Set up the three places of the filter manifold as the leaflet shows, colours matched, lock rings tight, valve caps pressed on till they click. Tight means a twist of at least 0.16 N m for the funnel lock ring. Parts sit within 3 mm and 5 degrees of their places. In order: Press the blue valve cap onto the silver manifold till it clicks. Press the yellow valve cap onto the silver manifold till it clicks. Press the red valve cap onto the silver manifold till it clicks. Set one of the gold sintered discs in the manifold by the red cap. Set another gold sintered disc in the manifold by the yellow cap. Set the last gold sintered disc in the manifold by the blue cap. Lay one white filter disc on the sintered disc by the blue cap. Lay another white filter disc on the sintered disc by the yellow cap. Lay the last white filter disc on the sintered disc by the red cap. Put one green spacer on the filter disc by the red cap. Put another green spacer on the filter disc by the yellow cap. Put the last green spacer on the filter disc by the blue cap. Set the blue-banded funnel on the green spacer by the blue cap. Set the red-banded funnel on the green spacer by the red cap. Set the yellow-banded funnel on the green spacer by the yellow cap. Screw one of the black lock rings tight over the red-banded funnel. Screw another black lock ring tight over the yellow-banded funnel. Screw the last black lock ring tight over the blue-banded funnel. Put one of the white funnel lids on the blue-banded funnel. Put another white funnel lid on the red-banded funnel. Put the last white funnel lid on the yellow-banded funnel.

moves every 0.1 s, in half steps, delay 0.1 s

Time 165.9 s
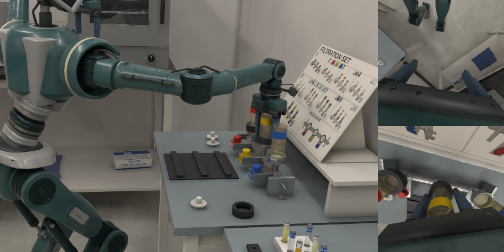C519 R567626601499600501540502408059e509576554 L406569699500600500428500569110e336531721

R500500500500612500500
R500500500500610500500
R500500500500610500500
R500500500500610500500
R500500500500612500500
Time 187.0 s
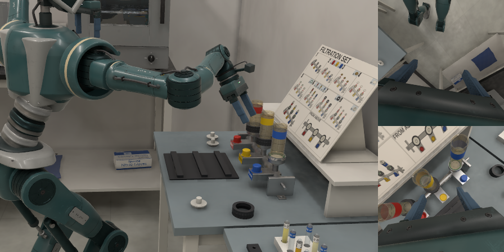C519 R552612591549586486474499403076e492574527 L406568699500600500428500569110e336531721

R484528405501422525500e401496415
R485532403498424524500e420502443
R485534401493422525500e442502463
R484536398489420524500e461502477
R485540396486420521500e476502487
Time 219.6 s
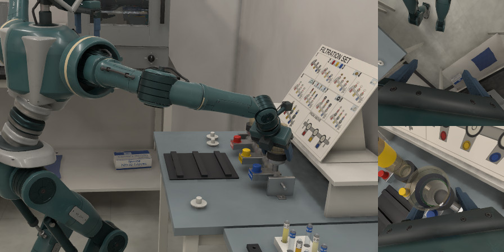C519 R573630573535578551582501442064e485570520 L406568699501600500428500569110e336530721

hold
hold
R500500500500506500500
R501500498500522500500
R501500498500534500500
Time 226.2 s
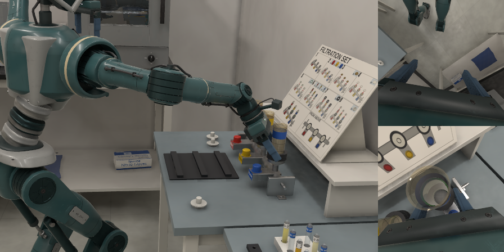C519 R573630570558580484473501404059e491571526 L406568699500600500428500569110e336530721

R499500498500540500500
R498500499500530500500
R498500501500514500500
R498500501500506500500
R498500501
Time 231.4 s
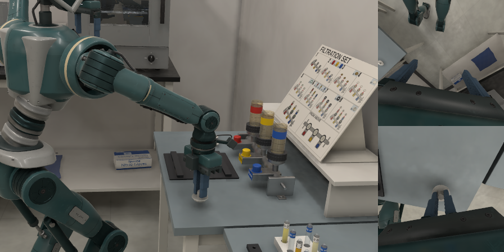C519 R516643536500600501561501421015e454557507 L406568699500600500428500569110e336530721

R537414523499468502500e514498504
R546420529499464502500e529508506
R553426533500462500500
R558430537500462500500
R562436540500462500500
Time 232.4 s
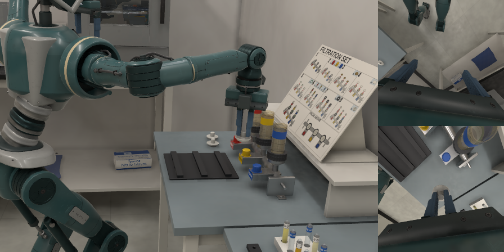C519 R546606555499600501598502479015e482565519 L406568699501600500428500569110e336530721

R576460548499462498500
R574464547498464499500
R565474542500470500500e569530583 Le502500501
R555482534500478500500e547498564 Le504500501
R550480528499482498500e536484559
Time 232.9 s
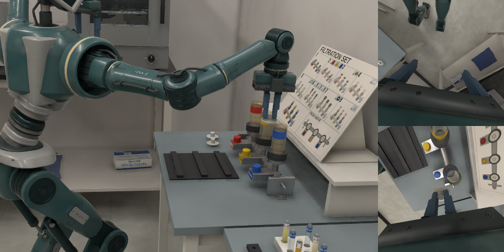C519 R564598566498600502600502508015e502573539 L406568699500600500428500569110e336530721

R543492526499486498500e528488551
R534508522499492498500e521494539
R522508512e509496521
hold
hold
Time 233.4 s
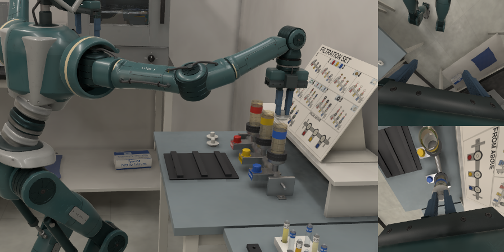C519 R572597571499600501599500515015e506571548 L406569699500600500428500569110e336530721

hold
R500512500
R498524499
R498524499
R501518498
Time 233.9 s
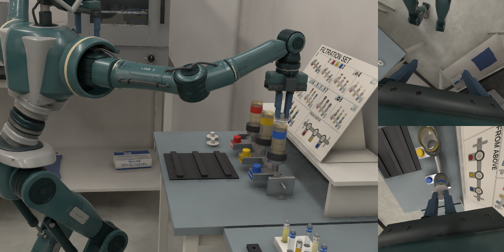C519 R572601571500600501599500515015e506573547 L406568699500600500428500569110e336530721

R500514500
R500510500
R500508500
R500506500500500500515
R500504500
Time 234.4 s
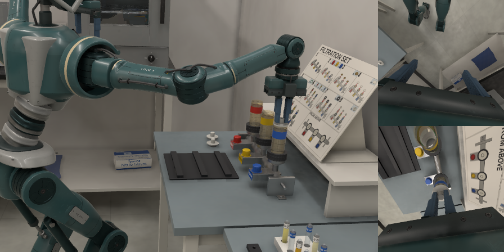C519 R572604571500600501599500515020e505573546 L406568699500600500428500569110e336530721

hold
hold
hold
hold
R499480502
R496462507
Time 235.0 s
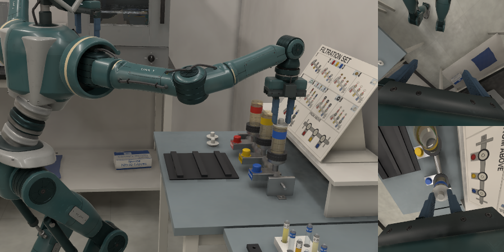C519 R572603571499600501599500515030e505573546 L406568699500600500428500569110e336530721

R484460527
R471470552500500500503
R461486576
R453502591500500500504
R447514596
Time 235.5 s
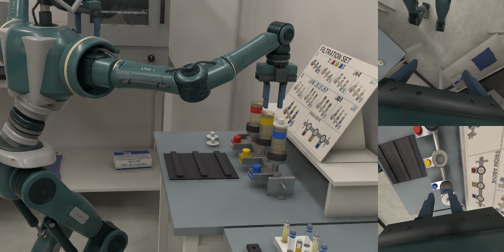C519 R563596586500600501599500515035e506573548 L406568699500600500428500569110e336530721

R447522596
R447530596501498502500
R450536594501498502503
R451540590e511510528
R451542588e511508530
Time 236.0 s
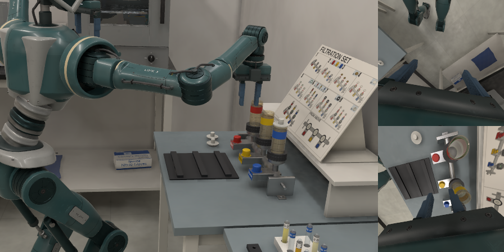C519 R549605611499600500599501516038e509576554 L406568699500600500428500569110e336530721

R452546586
R454552587
R455558583
R455562581
R459568576500498500500
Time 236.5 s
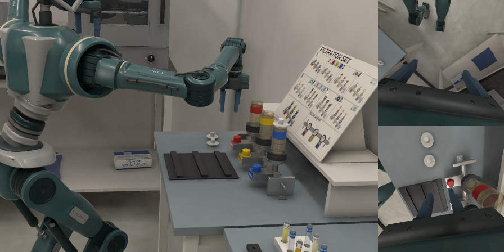C519 R536619634499600500599501516038e512581566 L406569699500600500428500569110e336530721

R463574569
R470582558
R477584546
R484572527
R492550512
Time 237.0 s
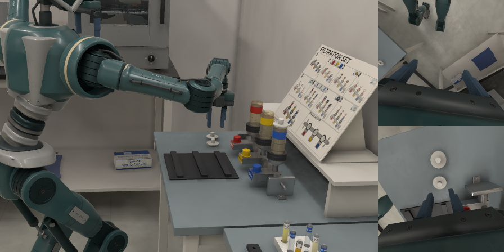C519 R529640648498600499599502516038e512590576 L406569699500600500428500569110e336530721

R499524504
R500508500
hold
hold
R500518500
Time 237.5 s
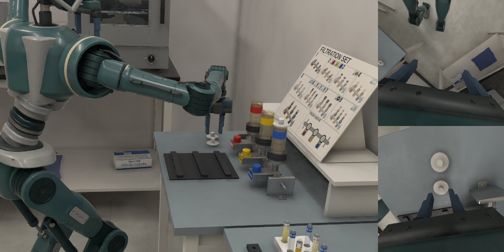C519 R529643648499600500599501516038e511591576 L406568699501600500428500569110e336530721

R500536500
R500538500
R500530500501498498475
R500520500
R500510500500500500500
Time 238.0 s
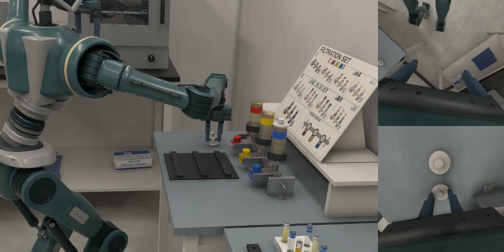C519 R529651648499600500599501517024e511594576 L406568699501600500428500569110e336530721

hold
hold
hold
R500478500500500500497
R500452500
R502424499
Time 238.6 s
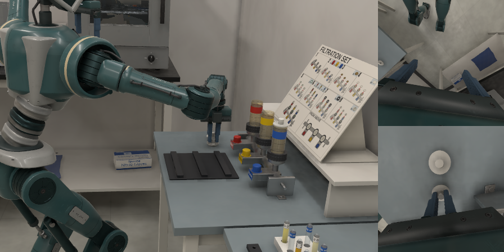C519 R529649649499600500599501517015e511593576 L406569699500600500428500569110e336530721

R505406495
R512396493502502501500
R517394490
R526396486
R534398482
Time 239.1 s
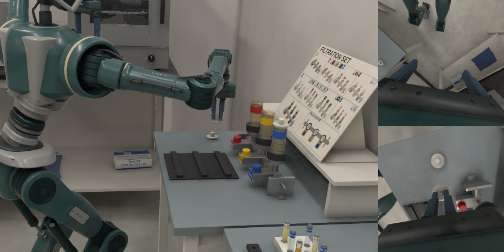C519 R532623646499600501599501516015e513583576 L406568699500600500428500569110e336530721

R542404476e505442503
R552412470e502430499 Le501498498
R566424464498502499500e497434495
R576440456e498448506
R583460454e497470510
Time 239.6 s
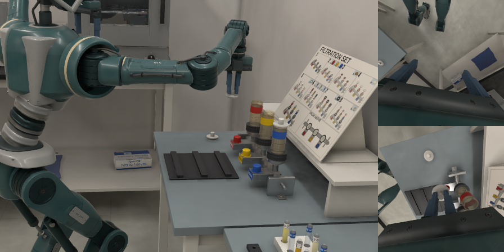C519 R546599639499600501599501516015e513567576 L406569699501600500428500569110e336530721

R582480456e498482514
R563500465
R541512478
R519514491
R507506498
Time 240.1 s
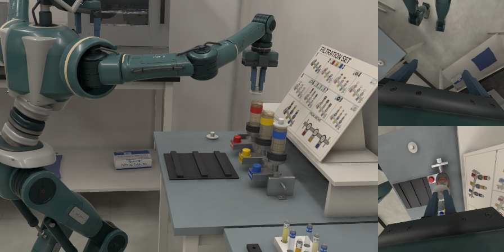C519 R562597630498600501599501516015e513565579 L406568699501600500428500569110e336530721

hold
hold
R500512500
R500522500
R500524500
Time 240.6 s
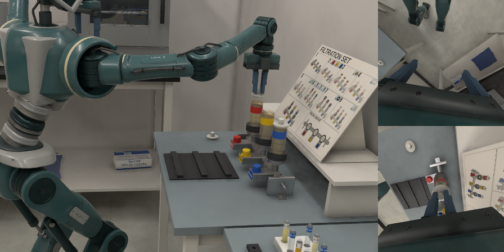C519 R562599630499600501599501516015e513566578 L406569699500600500428500569110e336530721

R500518500
R498514501
R499510502
R500508500
R500506500500500500515
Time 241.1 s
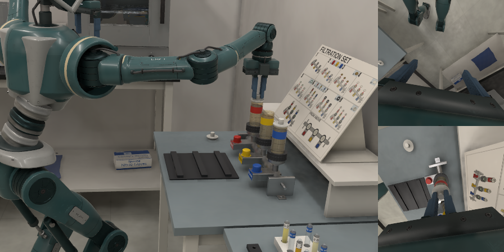C519 R562603630499600501599501516015e513568577 L406568699501600500428500569110e336530721

R500504500
hold
hold
hold
hold
R500482500
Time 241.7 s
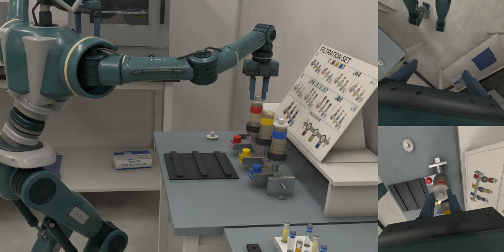C519 R562604630499600501599501516030e513568577 L406568699501600500428500569110e336530721

R495464503
R483460518
R467470537500500500504
R450490555
R436508568500500500504
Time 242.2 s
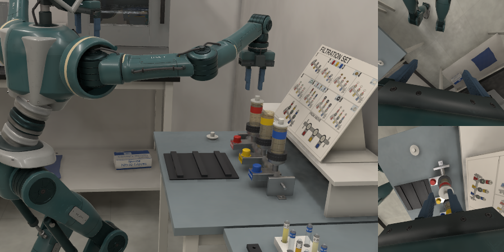C519 R556596637499600501599501516034e513566580 L406568699500600500428500569110e336530721

R433528571
R436540570
R441554565
R445564560
R450574555
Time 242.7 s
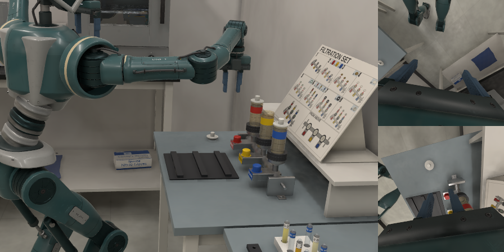C519 R539608655499600500599501515037e513571587 L406568699500600500428500569110e336530721

R456580548
R465588538
R471594530
R480594521
R488588515
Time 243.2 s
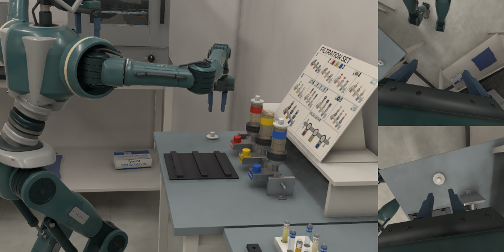C519 R530632665499600500599501515037e512581592 L406568699500600500428500569110e336530721

R494570507
R498548501
R500524500
hold
hold
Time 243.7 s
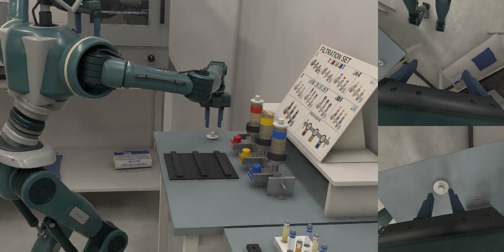C519 R529643666499600500599501515037e512586593 L406568699501600500428500569110e336530721

hold
R500518500500498500500
R500536500
R500542500
R500532500500500500476e498504499
R500520500
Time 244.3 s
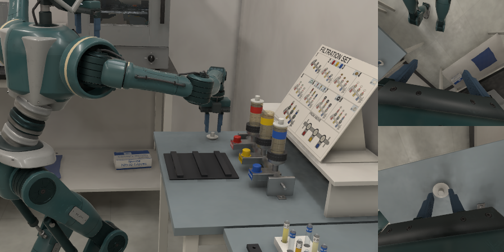C519 R529650666499600500599501516037e511589593 L406568699500600500428500569110e336530721

R500508500
hold
R500500500
hold
hold
R500500500500500500497
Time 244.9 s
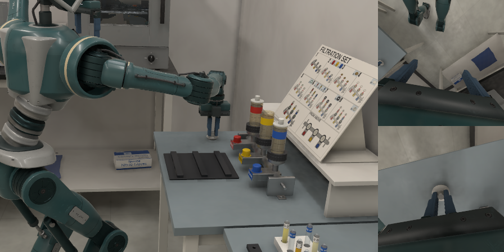C519 R529652666499600500599501516015e511589593 L406569699500600500428500569110e336530721

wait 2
R500478500
R500452500
R503424495
R507406489
R512396480
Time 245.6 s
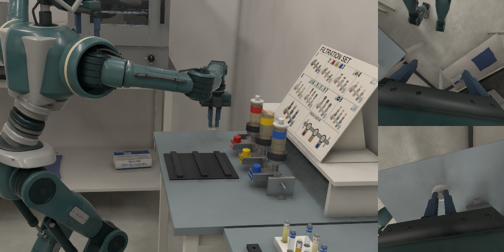C519 R530637664499600500599501516015e512583592 L406568699500600500428500569110e336530721

R514394473
R520400464
R527404455500502500500
R531412446
R535418439
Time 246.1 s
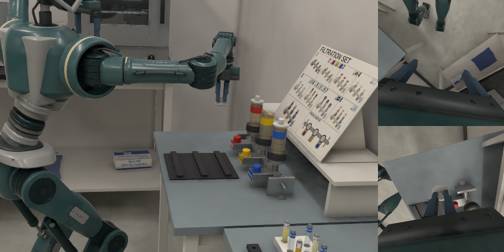C519 R536610654499600501599501515015e513572584 L406569699500600500428500569110e336530721

R542428430
R544436423
R547444417e493468448
R550452414e492468452
R553464411
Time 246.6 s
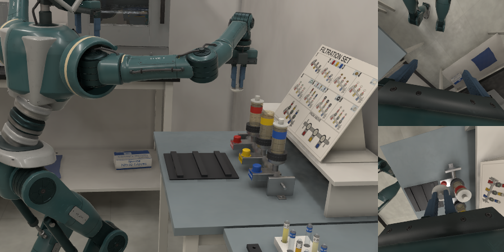C519 R548594633499600501599501516015e512564572 L406569699501600500428500569110e336530721

R554474409
R554484407
R553496404
R551512410
R547526419
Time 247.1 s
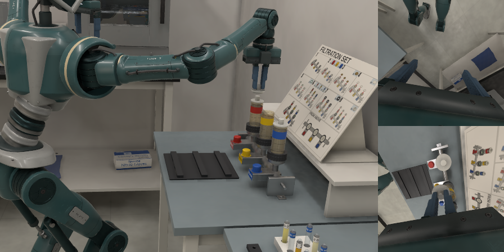C519 R562591608499600501599501516015e510564562 L406568699501600500428500569110e336530721

R534536445
R519536470
R507522489
hold
hold
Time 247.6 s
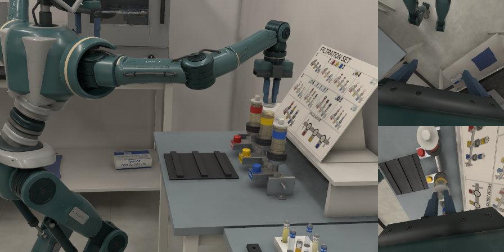C519 R567597600499600501599501516015e510567558 L406568699501600500428500569110e336530721

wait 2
R499510502
R499522502
R500524500
R500518500
R500512500
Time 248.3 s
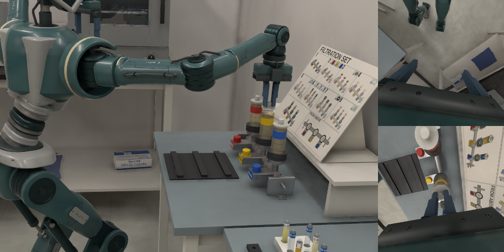C519 R567601601499600501599501516015e510568557 L406568699500600500428500569110e336530721

R501510498
R501508498
R500506500500500500515
R500504500
hold
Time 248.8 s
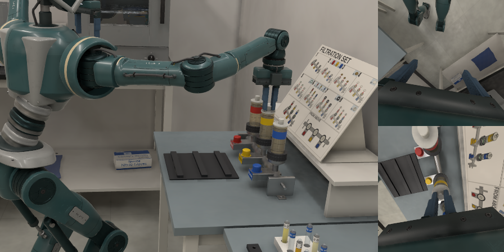C519 R567604601499600501599501516021e509569557 L406568699500600500428500569110e336530721

hold
hold
hold
R498482501
R494468500500498500508
R484466498500490500500
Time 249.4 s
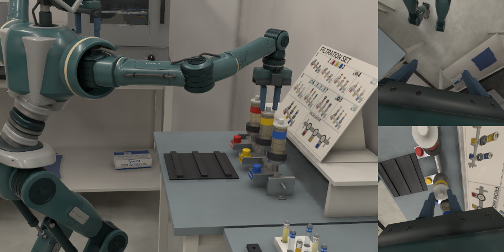C519 R567601601499600501599500516030e509568557 L406568699500600500428500569110e336530721

R474474495500480500520
R464480494500472500500
R458482495500466500513
R452486493499462502500
R452488493499462502500
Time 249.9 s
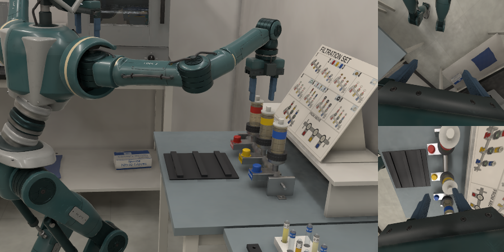C519 R558595599500600501592500538060e507568550 L406568699500600500428500569110e336530721

R453490491500462500500
R452492493502462501500
R452496493499464502500
R454498494499466502500
R462504494499474502500
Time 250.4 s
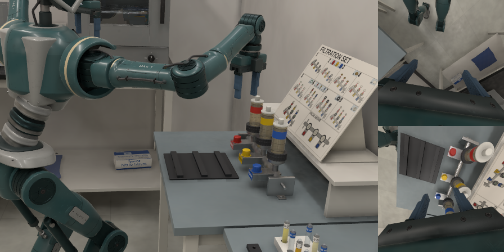C519 R545593597500600500573500568060e503569542 L406568699500600500428500569110e336530721

R470508496500484500500
R484506498500492500500
R494502498
hold
R500500500
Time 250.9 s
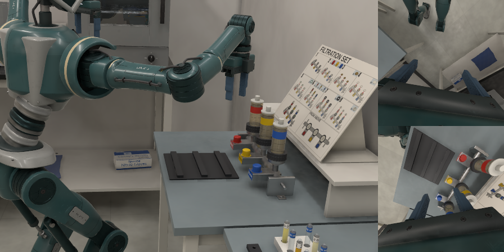C519 R540594596500600500565500576060e501570539 L406569699500600500428500569110e336530721

hold
hold
hold
hold
hold
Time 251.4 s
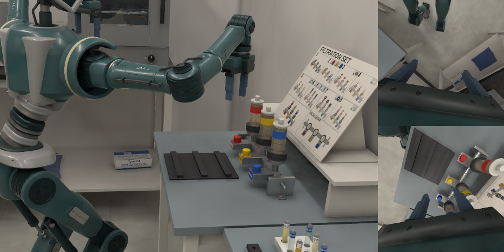C519 R540594596499600500566500576060e502570539 L406568699500600500428500569110e336530721

hold
hold
hold
hold
hold
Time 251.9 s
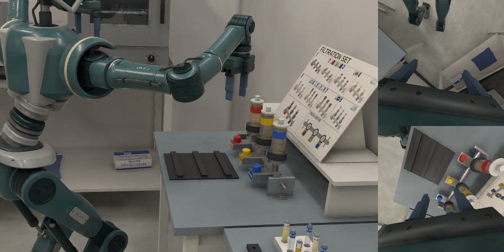C519 R540594596499600500566500575060e502570539 L406568699500600500428500569110e336530721

done
